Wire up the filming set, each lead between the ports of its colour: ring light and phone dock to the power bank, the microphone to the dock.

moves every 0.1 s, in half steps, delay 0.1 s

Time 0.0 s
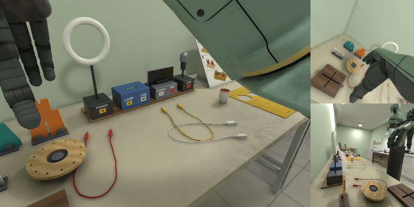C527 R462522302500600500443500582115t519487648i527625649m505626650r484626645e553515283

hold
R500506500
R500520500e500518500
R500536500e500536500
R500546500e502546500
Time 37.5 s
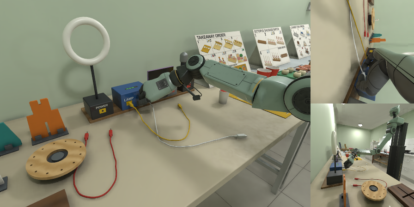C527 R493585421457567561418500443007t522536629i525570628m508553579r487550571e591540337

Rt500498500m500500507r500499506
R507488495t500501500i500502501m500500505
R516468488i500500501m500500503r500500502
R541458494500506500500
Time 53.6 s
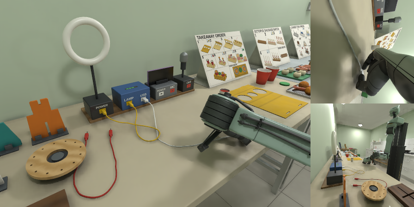C527 R577593372574567506492500600008t522537629i524574630m508553590r487548579e614559295

Ri500495500
Rt500501500
Rt500498500i500499500
Rt501503498i501497498m500500498r500500499
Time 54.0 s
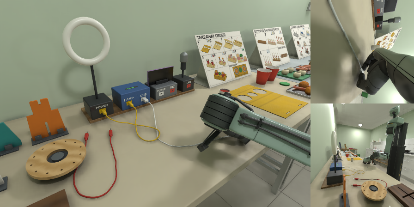C527 R577593372574567506492500600002t522540629i524570631m508553590r487548579e614559295

Rt501507496i501493496m500499496r500500496
Rt501510495i502491495
Rm500500496r500500496
Rt501509496i502490496m500500496r500500497
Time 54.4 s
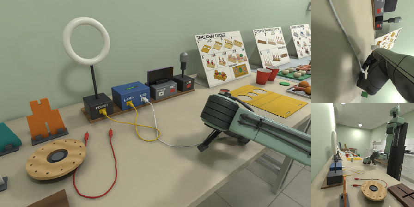C527 R577593372574567506492500600000t523541628i524569630m508552586r487548576e614559295

Rm500500496r500500497
Rm500500496r500501497
Rm500500496r500501497
R500498500500498500500
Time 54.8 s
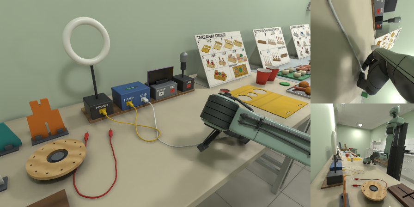C527 R577593372574567506492500600000t522542628i525569630m508552582r487548573e614559295

R495476503500494500500m500501497r500501497
R488450512500486500500t501508497i501492496
R468438533498468502500t501504498i501495497m500501498r500501498
R453442551498450502500t500503499i500496498m500501498r500502499
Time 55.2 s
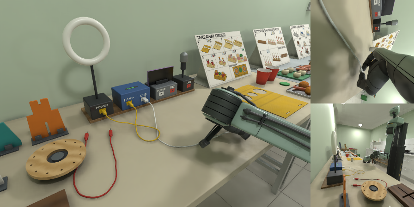C527 R575587373573567510486500599000t522542628i525569630m508553577r487550569e614559295

R444456560498440502500t501504499i501495498
R442472562498436502500t501505498i501494497
R441482564498434502500t501507497i501493496
R443488564497434504500t501508497i501492496
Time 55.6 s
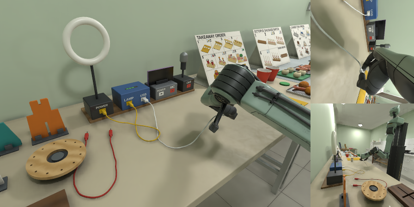C527 R565578385565568534452502588001t522541628i525568630m508554575r487552568e615559296

R444490562497436504500t501509496
R444492558499438504500t501510496i502490495
R447496554499442504500
R449498553501444506500t501511495i502489494
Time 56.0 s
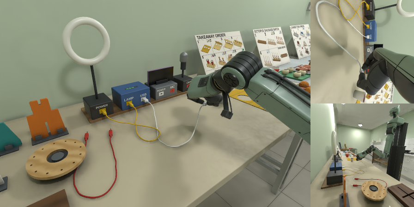C527 R549575401538570560414504551001t522541628i524568630m508554575r487552568e614558299

R449500553501446506500
R451502553499448504500
R451502551499448504500
R451502551501448506500
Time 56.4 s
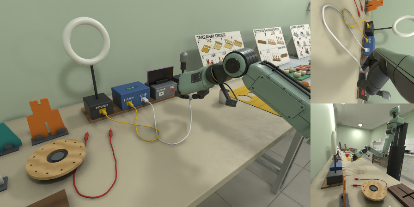C527 R536575412510571570401502513001t522541628i524568631m508554575r487552568e611557307

R453502551501448506500
R455504552501446506500
R455504552501446506500
R460504546499450506500
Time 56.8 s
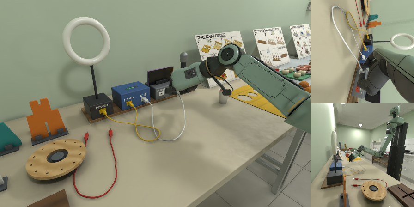C527 R524575423480569569404499474001t522541628i524568631m508554575r487552568e606551323

R468502537499458506500
R477502527499470506500
R487500516499480504500
R493498507500490502500t502509497i502491495
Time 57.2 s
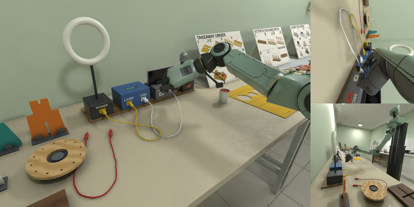C527 R516576431457568560416496446001t522541628i524568631m508554575r487552568e601542340

R498498502500496500500t502506499i501494497r500500499
R500502498t502504499i501495497
hold
hold
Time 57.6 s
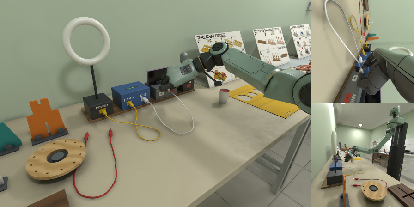C527 R515575432454567558419495441001t523541629i524568631m508554575r487552567e601540342

Rt500505498
hold
hold
R497512504
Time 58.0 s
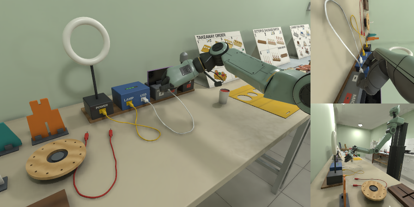C527 R515576432454567558419495442001t523541629i524568630m508554575r487552567e601540342

R497524506500500498500
R495528507
R495528507500502498500
R494522509
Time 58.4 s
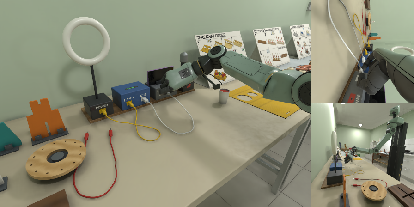C527 R514580433455568558419496441001t523541629i524568630m508554575r487552567e600539343

R492516509500500498500
R492510513502500498500
R490506513
R490500513
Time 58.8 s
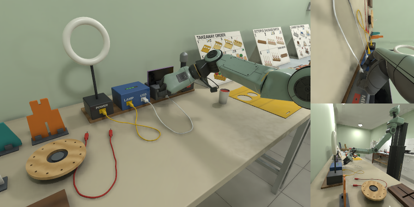C527 R513584435456568559419497442001t523541629i524568630m508554575r487552567e598537345

R492498513
R494498509
R494498509i501494497
Rt500506498i501493497r500500501
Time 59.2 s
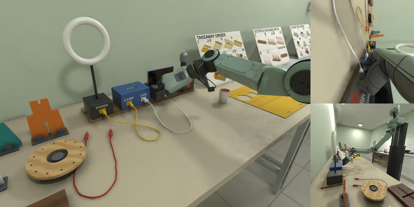C527 R511584437456568559419497442001t523541629i524569630m508554575r487552567e597535348

R497502506t500508497i501492496
Ri502491496
Rt501510496i502490495
Rt501511495i502489494
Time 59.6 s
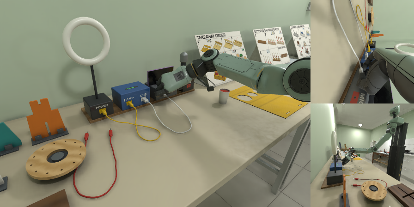C527 R511584438456568559419497442001t523541629i525568630m508554575r487552568e597534349

R502502500
R505502497
R507502493t501509496i502491495
R508502491t501508497i502492496
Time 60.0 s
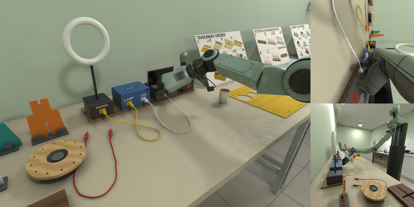C527 R511584438456568559418497442001t523541629i524568630m508554575r487552568e597535348

R505500493t501507497
Rt501505498i501495497r500500499
hold
R500500500
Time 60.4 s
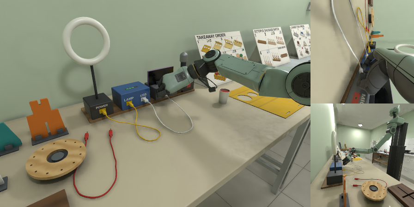C527 R512584437456568559418497442001t522541629i525568630m508554575r487552567e598536347

Ri500495498
hold
hold
hold
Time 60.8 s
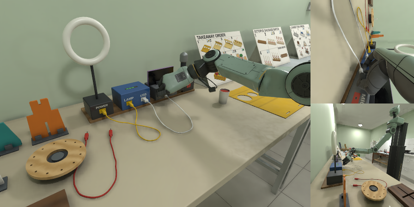C527 R512584437456568559418497442001t523541629i524569630m508554575r487552567e598536347

R495500503500496502500
R493500507499494506500
R494500509499494506500
R494500509
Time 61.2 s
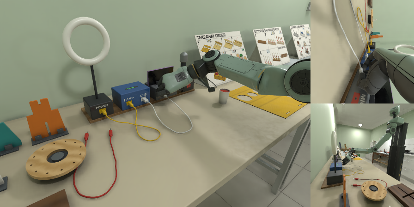C527 R511584437453567558420496440001t523541629i524569630m508554575r487552567e597534349

R494500509i501494497
R494500509t500506498i501493497r500500501
R495502505t500505498i501494497
hold
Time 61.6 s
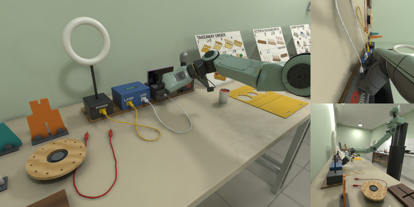C527 R510584439452567557421494439001t523541629i524568630m508554575r487552567e596532351

Rt500506498i501494497
Rt500507497i501493496
Rt500505498i501495498
Rt500506498i501494497
Rt501510496i502491495m500500501
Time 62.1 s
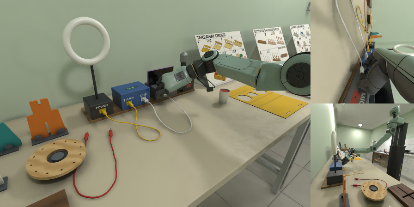C527 R510584439452567557421495439001t523541629i525568630m508554575r487552568e596532351

R497500504t501513494i502487493
Ri502488494
Ri502487493
R497500504t501515493i503486492
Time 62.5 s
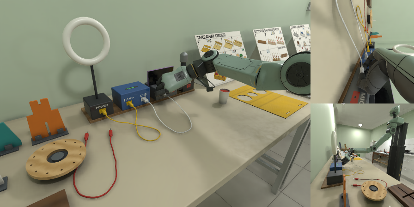C527 R510584439452567557421494439001t523541629i524568630m508554576r487552568e596532352

Rt502517492i504484491
R500502502i503484491
hold
hold
R498502498
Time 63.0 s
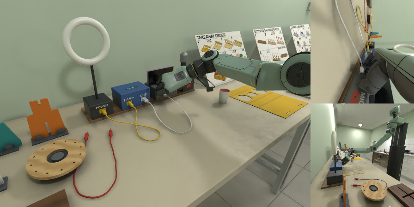C527 R510584439452567557421495439000t523541629i526568630m508554576r487552568e596532352

hold
R498502502
R495502503
R495502505
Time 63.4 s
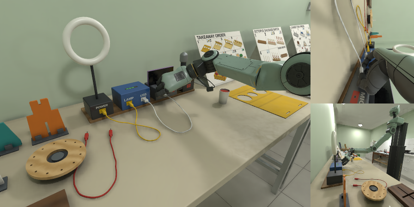C527 R510584439452567557421495439000t523541629i527568630m508554576r487552568e596532352

hold
hold
R496500501
hold
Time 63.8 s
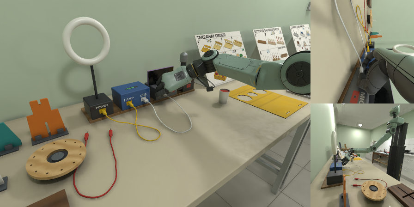C527 R510584439452567557421494439000t523541629i527568630m508554576r487552568e596531352

R495500503
R495500505
hold
R495500507
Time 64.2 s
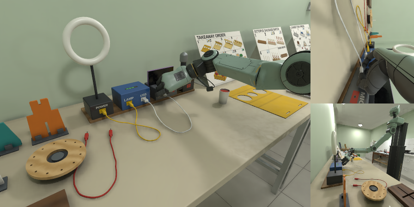C527 R510584439452567557421494439000t523541629i527568630m508554576r487552568e596531352

R495500505
R497500504
hold
hold
R497500506
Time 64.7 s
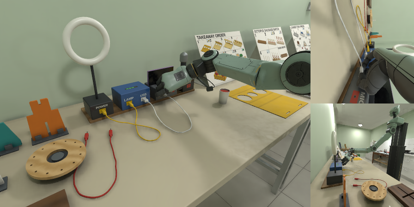C527 R510584439452567557421494439000t523541629i527568630m508554576r487552568e596531352

hold
R495500507
hold
R494498509
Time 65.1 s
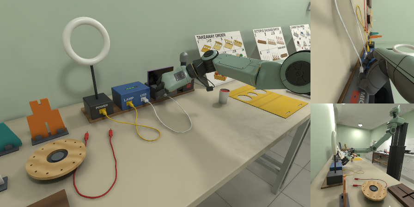C527 R510584439452567557421494439000t523541629i527568630m508554576r487552568e596531352

hold
R494498509t503517492
R494500511
hold
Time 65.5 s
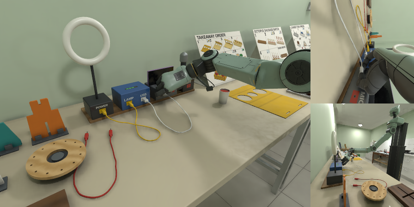C527 R510584440452567556421494439000t524541629i527568630m508554576r487552568e596531352

R494500509
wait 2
R494498509
hold
R497498508
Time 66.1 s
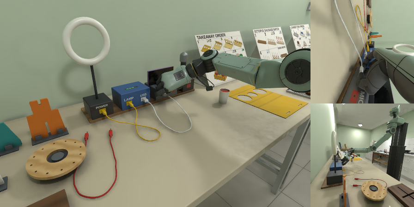C527 R509583440452567556421494439000t525541629i527568630m508554576r487552568e596530353

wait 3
R497500506
hold
R499498504
hold
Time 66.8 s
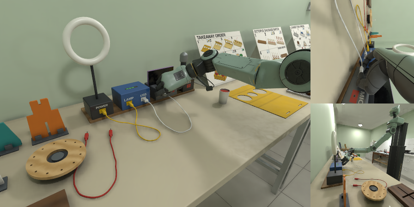C527 R509583440452567557421494439000t525541629i527568630m508554576r487552568e596530353

R499500504500500502500
R500502502
R498500500
R498498500
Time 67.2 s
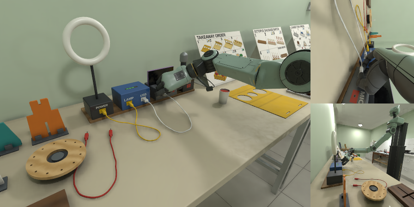C527 R510583440451566556421494439000t525542629i527568630m508554576r487552568e596531352

R500498500
hold
R500498502t502515492i500486492m500500499
R497498504t501511494i499490494r500500499
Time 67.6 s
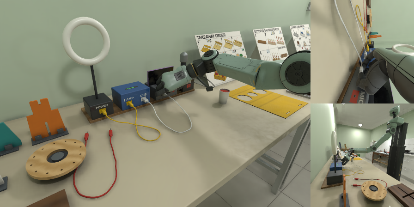C527 R510583440451566556421494439000t525542629i527568630m508554576r487552568e596531352

R497498506t501508496i499492496
R497496506t501510495i500491495
Rt501512494i502490494
R500496502t501514493i502488493
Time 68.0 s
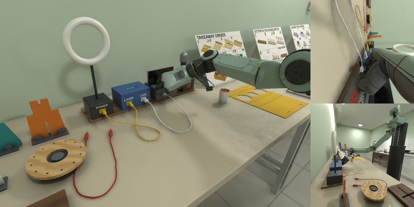C527 R509583440451567556421494439001t525541629i525568630m508554575r487552567e596531353

R502496502t501515493i503487492
R501496504t501517492i503485491
R499498504
R497500504
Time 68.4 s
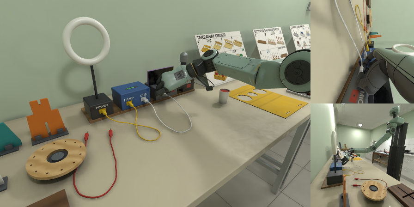C527 R509583440451567556421494439000t526542629i527568631m508554575r487552567e596531353

R497500506i501484490
hold
R497500508
R497498508
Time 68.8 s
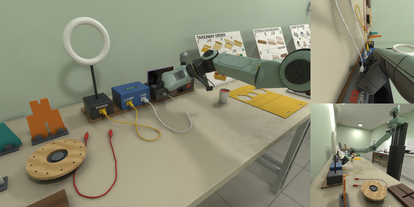C527 R509583440451567556421494439000t525542629i524568631m508554575r487552567e596530353

R499500506
R499500504
hold
R499500506
hold
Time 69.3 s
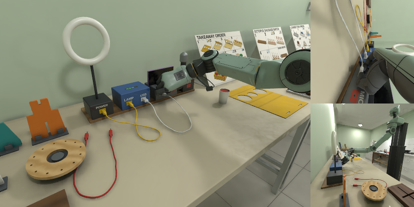C527 R510583440451566557421494439000t525542629i524568631m508554575r487552567e596530353

R497500506
R499502506
R501504504
R499502504
hold
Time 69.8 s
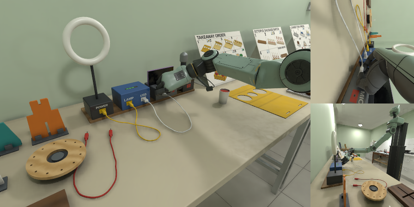C527 R510583440451566557421494439000t525542629i524568631m508554575r487552567e596530353

hold
R497502506
Rt500516492
R497504504
R498506502
R498508502
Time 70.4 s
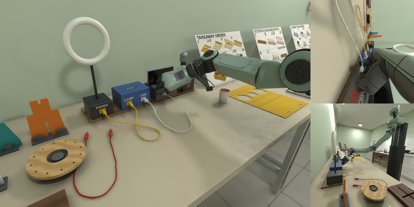C527 R510583440451566557421494439000t525542628i524568631m508554575r487552567e596530353

R496506499
hold
R498504500
R498502502
R495502503
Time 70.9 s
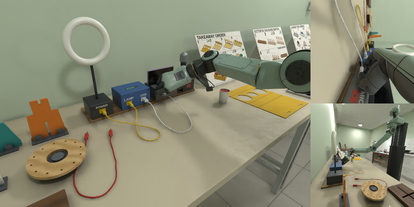C527 R510583440451566557421494439000t524542628i524568631m508554575r487552567e596531352

hold
R495502503
R494502501
R492500499
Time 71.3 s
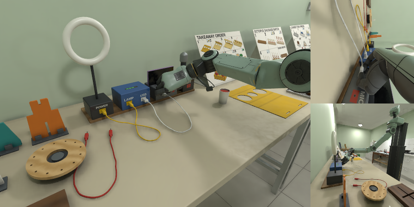C527 R510583440451566557421494439000t524542628i524568631m508554575r487552567e596530353

R492502497
R495500495t499516493
R496498497
R498498502
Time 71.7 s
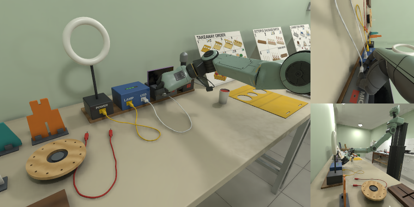C527 R510583440451566557421494439000t524542629i524568631m508554575r487552567e596531352

R495498503
hold
R495498505
R495498503
R496494501
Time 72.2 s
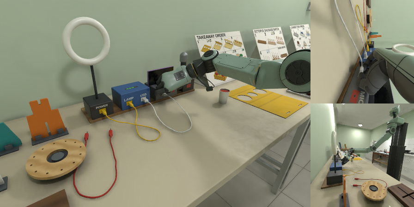C527 R510583440451567556421494439000t524542629i524568631m508554575r487552567e596531353

R496494499
R498492500
R500494498
R498496502
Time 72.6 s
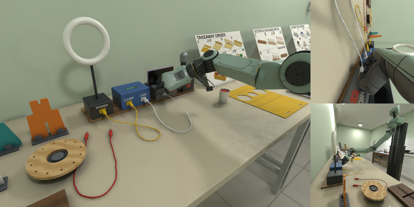C527 R510583440451567556421494439000t524542629i524568631m508554575r487552567e596531352

R497498504
hold
R497500506
R497498506
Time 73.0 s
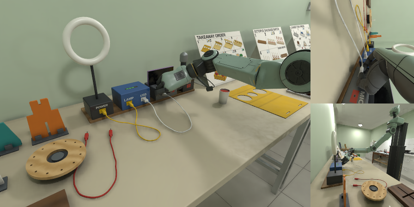C527 R510583440451567556421493439000t524542629i524568631m508554575r487552567e596531352

R499498504
R501496504
R503496505
R506496503
R502498502
